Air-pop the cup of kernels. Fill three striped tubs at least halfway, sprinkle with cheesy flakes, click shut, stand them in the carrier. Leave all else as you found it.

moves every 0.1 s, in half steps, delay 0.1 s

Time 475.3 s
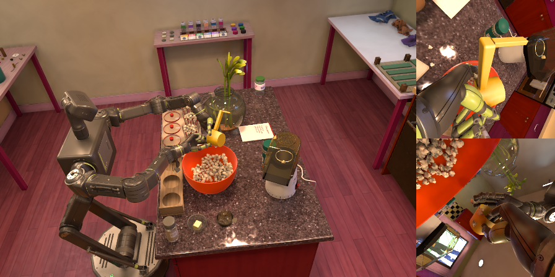C542 R487769543598487483518509598000t520553617i522565626m505565626r490540566l479539559e413747459 L494768553522534409452422459096t515510624i522386620m504377621r485377614l469389598e414767626

Lm500496499r499493495
Lm500496499r500494495
Lr500496497
Lm501497499
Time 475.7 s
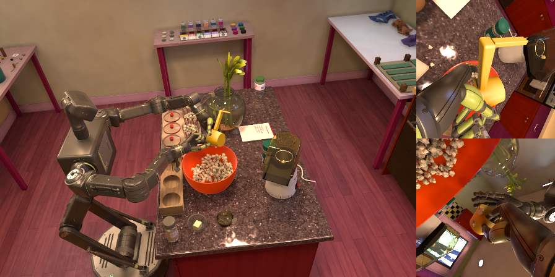C542 R487769543598487483518509598000t520553617i522565626m505565626r490540566l479539559e413747459 L494768553522534409452422459096t515510624i522386620m504371619r484366607l469388597e414767626

Lm501497499
hold
hold
hold
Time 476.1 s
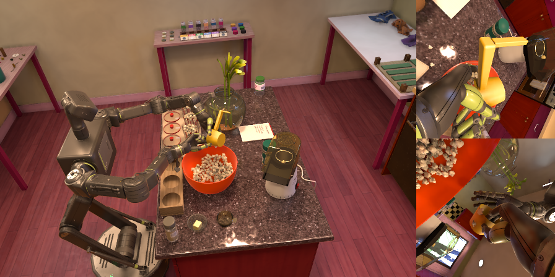C542 R487769543598487483518509598000t520553617i522565626m505565626r490540566l479539559e413747459 L494768553522534409452422459096t515510624i522386620m504367618r484364606l469388597e414767626

hold
hold
hold
hold
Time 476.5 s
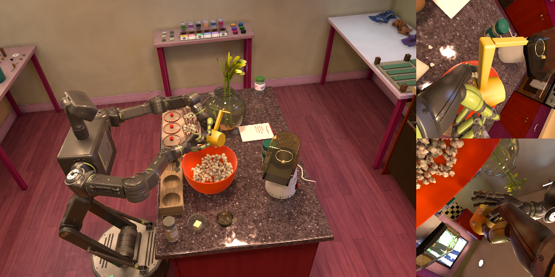C542 R487769543598487483518509598000t520553617i522565626m505565626r490540566l479539559e413747459 L494768553522534409452422459096t515510624i522386620m504367617r484364606l469388597e414767626

L496492512
L492488529500498500500
L482480551e485494536
L469476569e475492553
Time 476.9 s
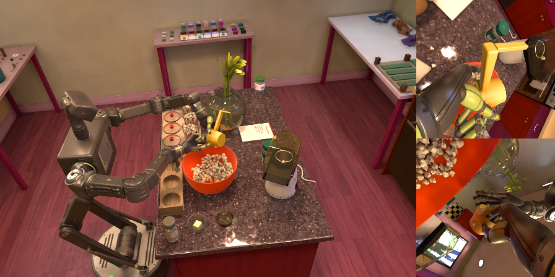C542 R487769543598487483518509598000t520553617i522565626m505565626r490540566l479539559e413747459 L494767556523534409452422459096t515510624i522386620m504367617r484364606l469388597e414767628

L453478574501504498500
L443486567502508494500
R497498500 L444492559503514485500
R493498503502502501500 L449490552504522481500
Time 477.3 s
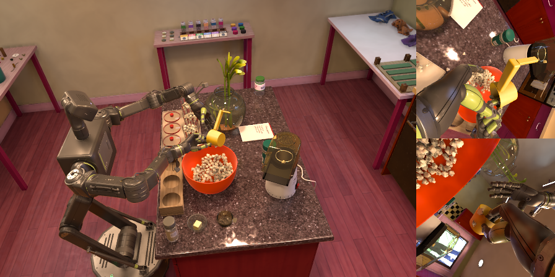C542 R486769543598487483518509598000t520553617i522565626m505565626r490540566l479539559e413747459 L485763571522534409450424460096t515510624i522386620m504367617r484364606l469388597e406767641

R479496512507502507500 L451490549506526477500
R464494526514502515500 L452492547506526475500
R451494539519502521500 L452492547506528475500
R438494550522504525500e509486536 L453490550507528476500
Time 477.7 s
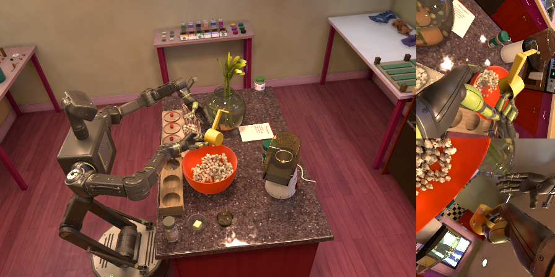C542 R483769546598493482519506598000t520553617i522565626m505565626r490540566l479539559e414747461 L474762582511535407431435468096t515510624i522386620m504367617r484364606l469388597e396772653

R434494552523504526500e509484543 L454490548507526476500
R434492552525504527500e509488543 L453490546504528476500
R436494550524504529500 L453490546504528476500
R436494550524504529500 L453490546506526475500
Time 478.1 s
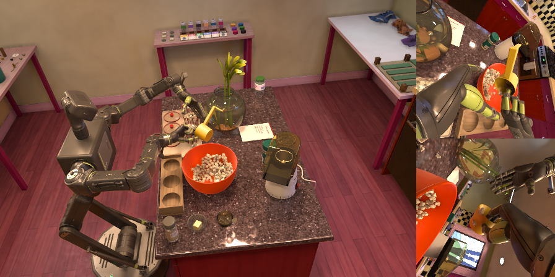C542 R469770558597516480521493597000t520553617i522565626m505565626r490540566l479539559e416744469 L464761593498538407415450481096t515510624i522386620m504367617r484364606l469388597e386774662

R436496550525504527500 L453492546507526476500
R437496548525504527500e507502549 L453490546507528476500
R440500548524502529500e506504548 L453490546506528475500
R442504545525502527500e506514548 L453490546506528475500
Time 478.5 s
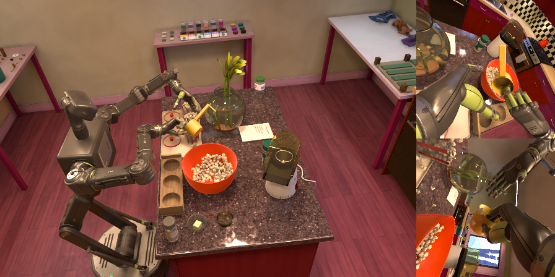C542 R455770569590540482527481594000t520553617i522565626m505565626r490540566l479539559e418744480 L454759604488543411405467498096t515510624i522386620m504367617r484364606l469388597e376775667

R448520539525504527500e509526540 L453490546507528476500
R454534531525504527500 L452490544507526476500
R457544526522504528500 L453490543506526475500
R458550525522504528500 L453490543506528475500
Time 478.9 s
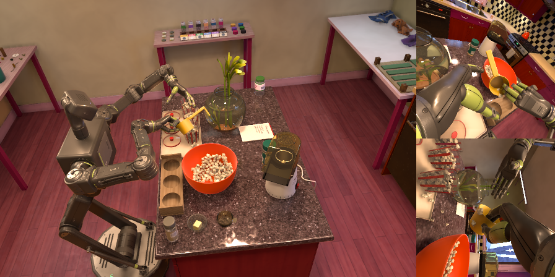C542 R444776579579561490534471589000t520553617i522565626m505565626r490540566l479539559e419749488 L443758615479550416402485516096t515510624i522386620m504367617r484364606l469388597e368775671

R460550526525504527500 L452490544506528477500
R460550526525504527500 L451490546507528476500
R460550526523504526500e502554521 L452490544506528475500
R460552523523504526500e500552514 L452490544506526475500
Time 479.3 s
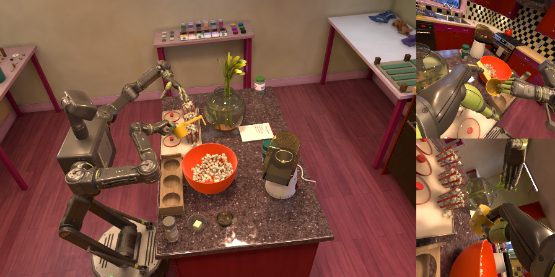C542 R435788585564577500544464582000t520553617i522565626m505565626r490540566l479539559e421761493 L433757626472558423407502536096t515510624i522386620m504367617r484364606l469388597e363775673

R461554521522502528500 L453490543506526477500e487490505
R465556522522502528500 L456490538505524479500
R477564516525504527500 L466492528504518483500
R491576509523504526500 L477496518504512491500
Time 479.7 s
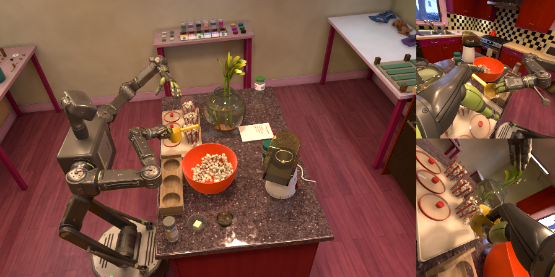C542 R426800591546588512554461575000t520553617i522565626m505565626r490540566l479539559e420773495 L424755636469566431417517553096t515510624i522386620m504367617r484364606l469388597e359773674

R504582501520504524500e486572475 L488496506503506495500
R511582498518504520500e485560472
R508568496512502514500e485550480 L497498498500502500500
R502552497507500507500e486538488 L497498498
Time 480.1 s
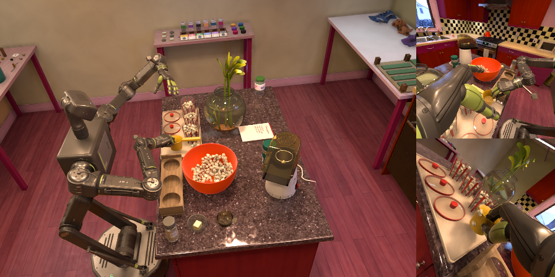C542 R426818593531592525563461567000t520553617i522565626m505565626r490540566l479539559e417789490 L421755639469568434421520558096t515510624i522386620m504367617r484364606l469388597e359772674

R498530499
R498516499
R500506497
hold
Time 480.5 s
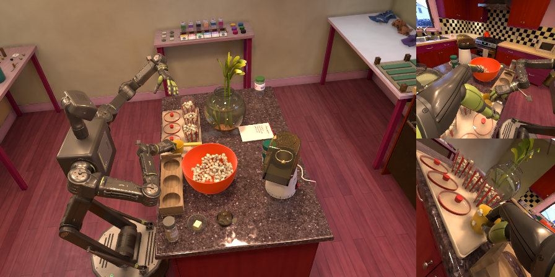C542 R426826593527592528565461565000t520553617i522565626m505565626r490540566l479539559e415795488 L421755639468568434421520558096t515510624i522386620m504367617r484364606l469388597e359772674

hold
hold
hold
L500498497
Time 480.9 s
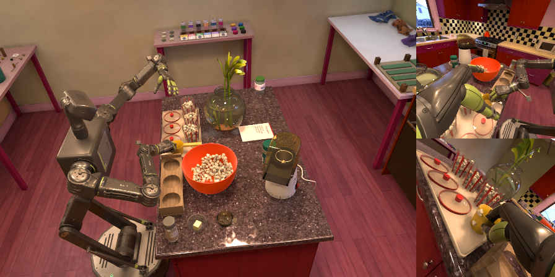C542 R426827593527592528565461565000t520553617i522565626m505565626r490540566l479539559e415795488 L421755639468568434421520558096t515510624i522386620m504367617r484364606l469388597e359772674

L501498496
hold
hold
hold
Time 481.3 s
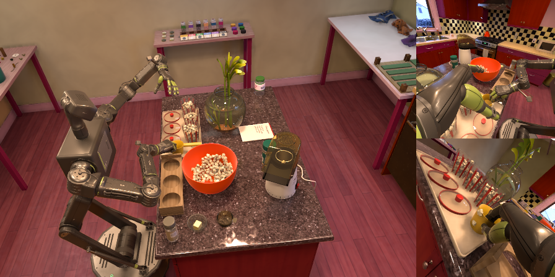C542 R426827593527592528565461565000t520553617i522565626m505565626r490540566l479539559e415795488 L421755639468568434421520558096t515510624i522386620m504367617r484364606l469388597e360773674

R500500497
R500504497
R500508497
R502508497
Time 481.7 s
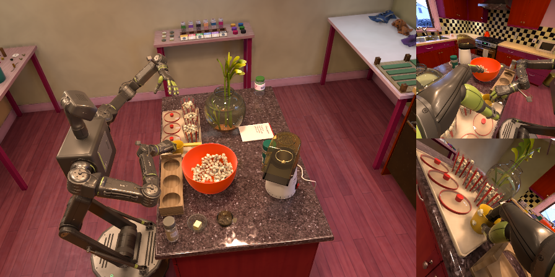C542 R426827593528592528565461565000t520553617i522565626m505565626r490540566l479539559e415795488 L421755639468568434421520558096t515510624i522386620m504367617r484364606l469388597e360773674

R500498497
hold
hold
hold
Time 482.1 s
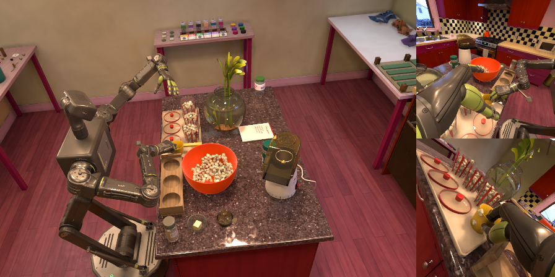C542 R426827593528592528565461565000t520553617i522565626m505565626r490540566l479539559e415796488 L421755639469568434421520558096t515510624i522386620m504367617r484364606l469388597e360773674

hold
hold
R501498498t500508496i500494499m499498500
Rt500502499i500498500m500499500
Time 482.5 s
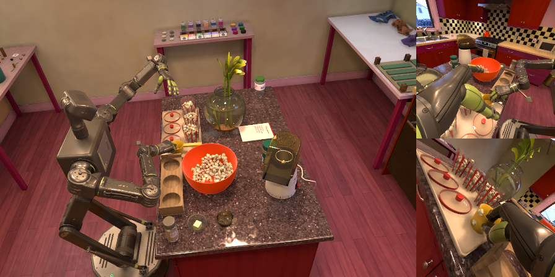C542 R426827593528592528565461565000t520553617i522565626m505565626r490540566l479539559e415796488 L421755639468568434421520558096t515510624i522386620m504367617r484364606l469388597e360773674

Rt500499500i500501500m500501500
Rt500497500i499503499m500503499
Rt499493501i499505499m500505499
Rt496476505i500509499m501510499
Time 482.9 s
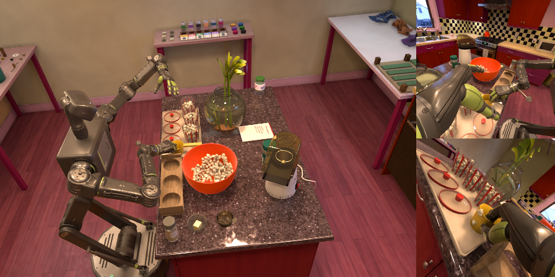C542 R426827593528592528565461565000t521551617i522567626m505567626r490540566l479539559e415795488 L421755639469568434421520558096t515510624i522386620m504367617r484364606l469388597e360773674

Rt494469506i502505500m501505500
Rt496478505i502502500m501501500
R497496498
Rt499498501i501499500
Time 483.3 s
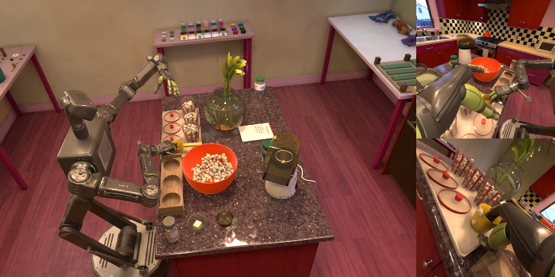C542 R427827593528592528565461565035t516524623i523574626m506574625r490540566l479539559e415795488 L421755639468568434421520558096t515510624i522386620m504367617r484364606l469388597e360773674

hold
hold
R493484493
R489466488
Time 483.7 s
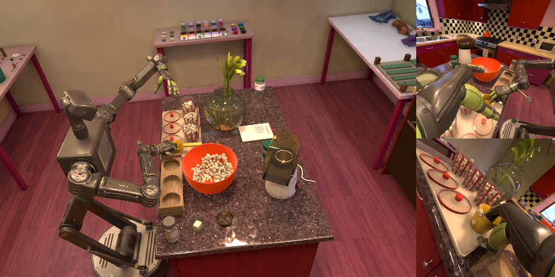C542 R427827593527592528565461565036t515521624i524573626m506572625r490540566l479539559e415795488 L421755639468568434421520558096t515510624i522386620m504367617r484364606l469388597e359773674

R486446485
R485432487e514462500
R488430489e515456503
R493440493
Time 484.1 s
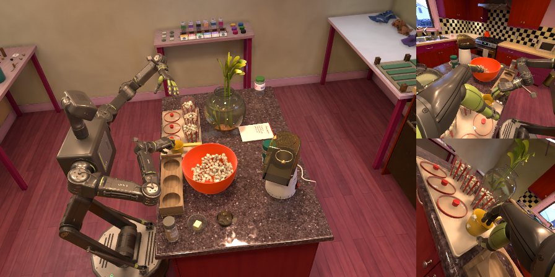C542 R424817591528592528565461565036t515522624i524573626m506572625r490540566l479539559e417790487 L421755639468568434421520558096t515510624i522386620m504367617r484364606l469388597e359773674

R495464497
hold
hold
R500498497
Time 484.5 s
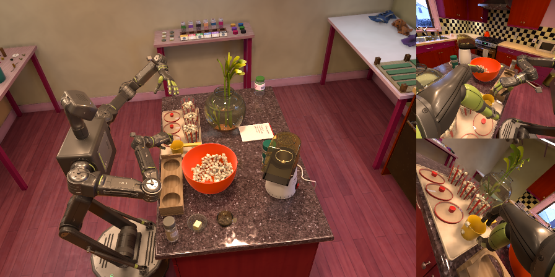C542 R423809590528592528565461566036t515522624i524573626m506572625r490540566l479539559e418785487 L421755639468568434421520558096t515510624i522386620m504367617r484364606l469388597e359772674

hold
hold
hold
R500498497
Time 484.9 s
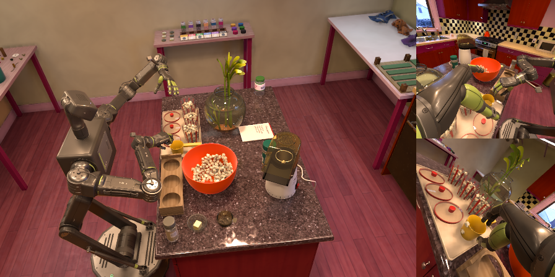C542 R424809590528592528565461566036t515522624i524573626m506572625r490540566l479539559e418785487 L421755639468568434421520558096t515510624i522386620m504367617r484364606l469388597e359772674

hold
hold
hold
R499490484502500501500t500488500i500511500m500512500 L500504486t500497501i499514505m500532508r504534516l503510507
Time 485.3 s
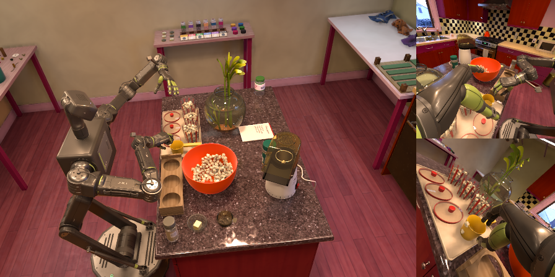C542 R424809590528592528565461566036t515522624i524573626m506572625r490540566l479539559e418785487 L421755639468568434421520558096t515510624i522386620m504367617r484364606l469388597e359772674

R503480468504498505500t500477500i500523500m500523500 L507512473
R506466446506498509500 L513524453
R508454425509498511500 L519534435r500510502
R511448415511498512500e489472404 L521540424t500498501i500503501m499499500r500503500l500502501
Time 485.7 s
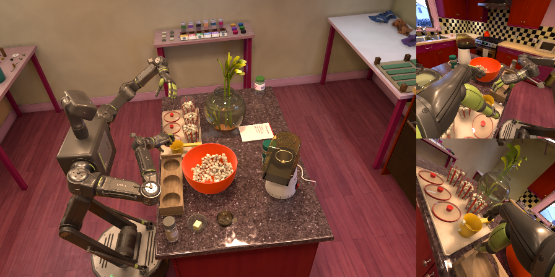C542 R424805584524592530566462565074t515503625i524592626m506592626r490540566l479539559e418784480 L423758633468568434421520558094t515507625i521399625m505397625r488396621l472398604e359774674

R510446412510498514500 L522542423t500491502i500505501m499501500
R511446410509496516500 L523542426t500498501i500502501
R511450410509496516500 L521538434t500492501i500504501m500504500
R512460406511498515500 L516526450t500486501i500507501m500505500
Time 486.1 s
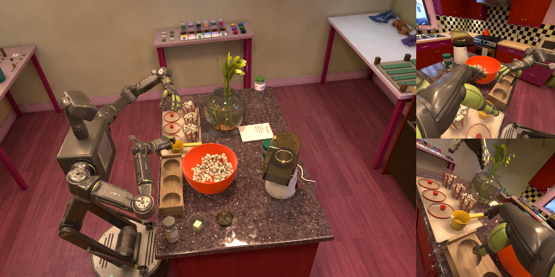C542 R427794565514592537568464564082t515498624i524595626m506595625r490540566l479539559e414778457 L428768617468568434421520558086t515502626i521403626m504399625r488399621l472400604e361779673

R512470403511498515500 L509516467t500484502i500508501m500505500
R512480399510496517500 L501506484t500510498i500494499m500498500
R515488395512496518500 Li500491498
R514492393512496518500
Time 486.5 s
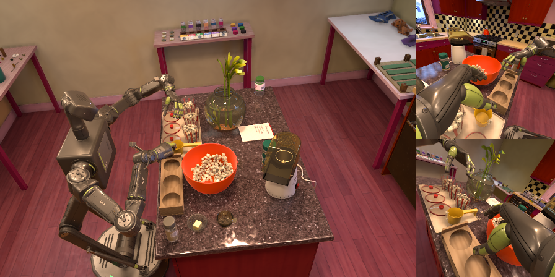C542 R429787545502590545571467562082t515498624i524595626m506595625r490540566l479539559e400776435 L431772610468568434421520558071t515491627i521408627m504403625r488399621l472400604e364782671

R513492394512498518500
R513492394512498518500
R513492394512496518500
R512492396512496518500e435490464
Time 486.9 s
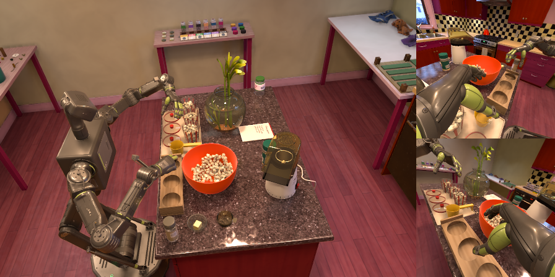C542 R432785522490584553574471561082t515498624i524595626m506595625r490540566l479539559e382775420 L431772610468568434421520558092t515507625i521400625m504400625r488399621l472400604e364782671

R511494398512496518500 Le499494502
R512492396512496518500
R511492398512496518500
R510494402510496517500
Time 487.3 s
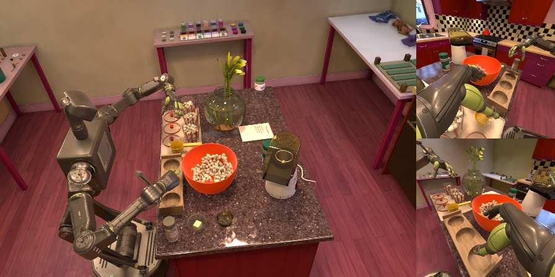C542 R435783500478577560576475560082t515498624i524595626m506595625r490540566l479539559e369773414 L431772610469568434421520558092t515507625i521400625m504400625r488399621l472400604e363781672

R510494409509496516500
R507496431506496512500 L498498499
R503496458504498508500
R501496481
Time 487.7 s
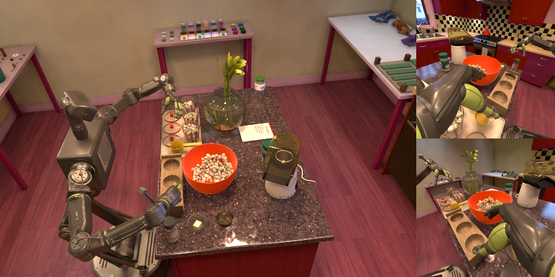C542 R437782481468570564577479560082t515498624i524595626m506595625r490540566l479539559e366773412 L431772609468568434421520558092t515507625i521400625m504400625r488399621l472400604e364781671

R499498494
R497498500500500500500
hold
hold
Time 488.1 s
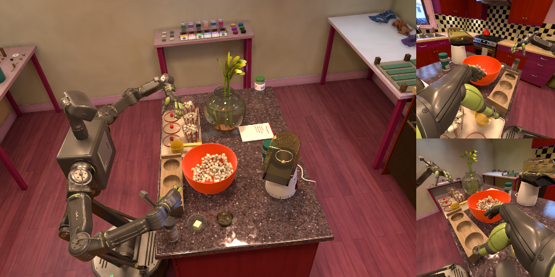C542 R437782479467568565577480560082t515498624i524595626m506595625r490540566l479539559e366773412 L431772609468568434421520558092t515507625i521400625m504400625r488399621l472400604e364781671

hold
R498498503 L497498500
L496498502
hold
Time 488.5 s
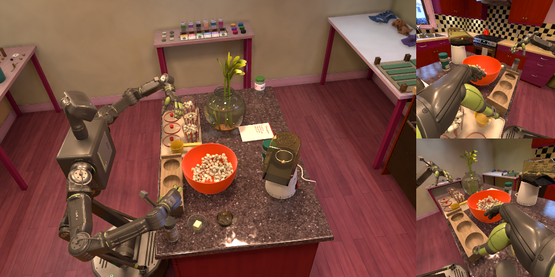C542 R437782479467568565577480560082t515498624i524595626m506595625r490540566l479539559e366773412 L431772609468568434421520558092t515507625i521400625m504400625r488399621l472400604e364781671

R497498500
hold
hold
B500498501
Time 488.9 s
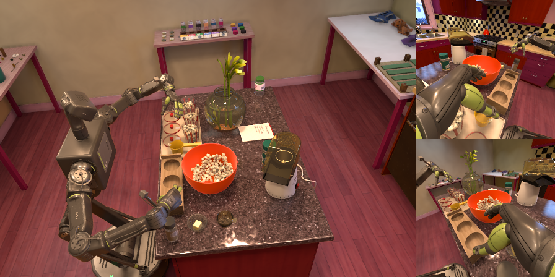C542 R437782479467568565577480560082t515498624i524595626m506595625r490540566l479539559e366773412 L431772610468568434421520558092t515507625i521400625m504400625r488399621l472400604e363781672

B498493503
B496486507
B494479510
B493471514
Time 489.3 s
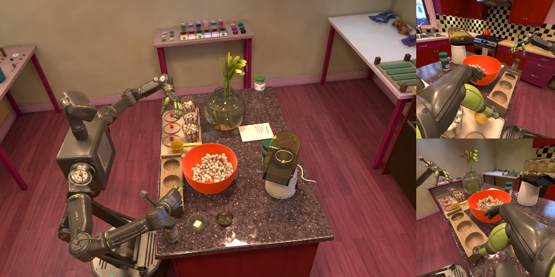C542 R438782478466569564577480561082t515498624i524595626m506595625r490540566l479539559e366773410 L430773609469568433421520557092t515507625i521400625m504400625r488399621l472400604e361781669

B491464517
B490458520
B488453522
B487449524
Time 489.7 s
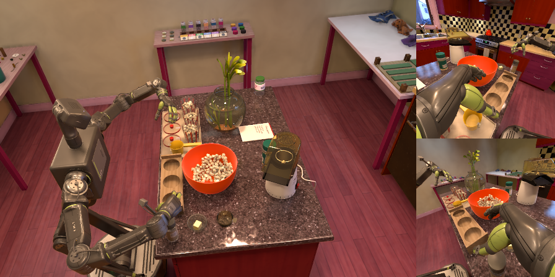C542 R437782468463569563573480565082t515498624i524595626m506595625r490540566l479539559e369773397 L422772598472568432418520553092t515507625i521400625m504400625r488399621l472400604e352781655

B487445527
B486440529
B485437530
B485436530
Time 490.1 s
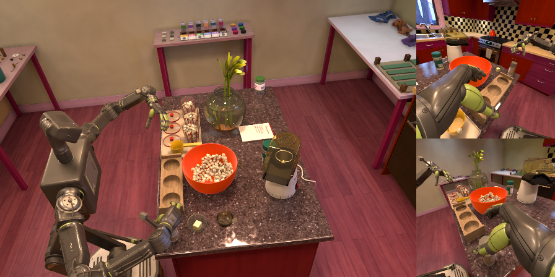C542 R437782453458569560568480571082t515498624i524595626m506595625r490540566l479539559e376773376 L412772581478568430414520547092t515507625i521400625m504400625r488399621l472400604e337781633

B485435531
B484435531
B484436531
B485437530
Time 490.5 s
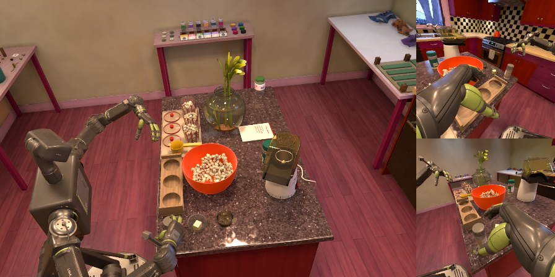C542 R440782434453568556561480577082t515498624i524595626m506595625r490540566l479539559e386773353 L403772560485568428410520538092t515507625i521400625m504400625r488399621l472400604e323781604

B486439529
B486443527
B487447525
R497498502 L497500502 B488452523
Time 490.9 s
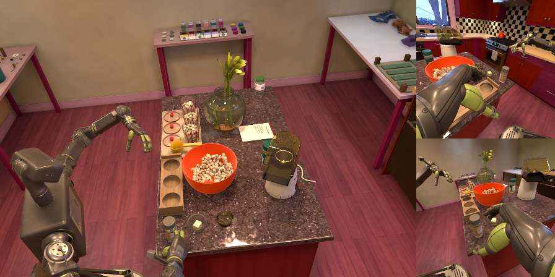C542 R443782417448568551554480582082t515498624i524595626m506595625r490540566l479539559e396773331 L395772539491568427407520530092t515507625i521400625m504400625r488399621l472400604e312781576

B490457521
B491463518
B492470514
B494477511
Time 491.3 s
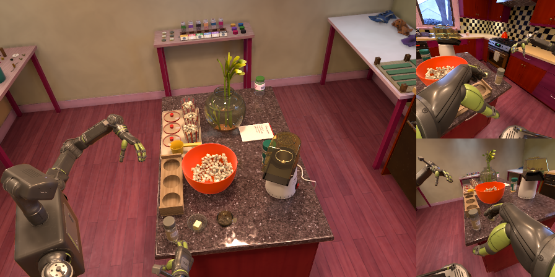C542 R447782405445568548549480585082t515498624i524595626m506595625r490540566l479539559e406773317 L391772523496568427405520524092t515507625i521400625m504400625r488399621l472400604e305781556

B496484508
B498491505
B499496502
B501494503
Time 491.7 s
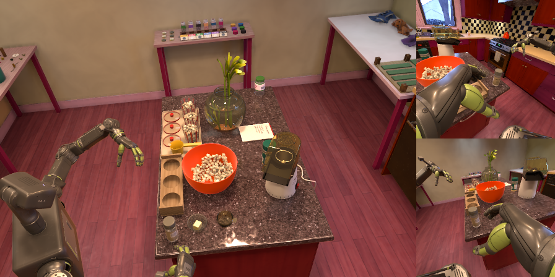C542 R448782400444568546547480586082t515498624i524595626m506595625r490540566l479539559e410773311 L390772517498568427404520522092t515507625i521400625m504400625r488399621l472400604e303781547

B503488508
B504479513
B505471518
B507465521
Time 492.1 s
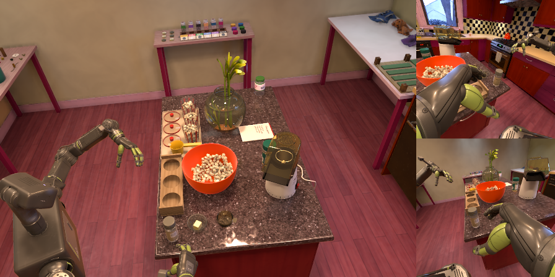C542 R451782401443569545544480587082t515498624i524595626m506595625r490540566l479539559e415773309 L390773517499568426404520519092t515507625i521400625m504400625r488399621l472400604e303781543

B508459525
B509454529
B511450533
B512445535
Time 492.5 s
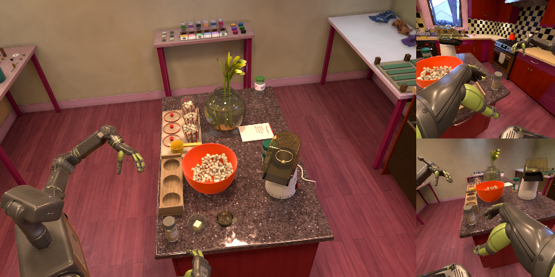C542 R463782394439568541538480590082t515498624i524595626m506595625r490540566l479539559e433773301 L393772505505568427403520512092t515507625i521400625m504400625r488399621l472400604e304781526

B512442536
B513439538
B514437540
B514436540
